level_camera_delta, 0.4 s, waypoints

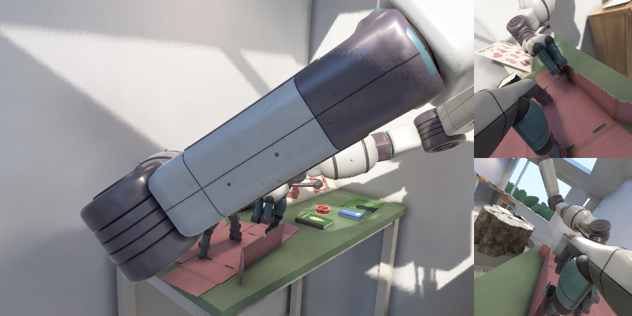R 81 416 956, -25 90 -34, -53 -43 -73, 4, tips 24 27 133, 30 52 79, 8 50 80. L -35 446 950, 0 100 3, -64 2 -77, 118, tips 22 8 153, 30 -129 154, 6 -130 155. Base. Camera 1267, 1 21 98, 100 -3 0

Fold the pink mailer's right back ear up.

R510468556500500500499t501500500i500500500m501500499 L499515498495499502498t500499500i500500500m497501502 B500500500
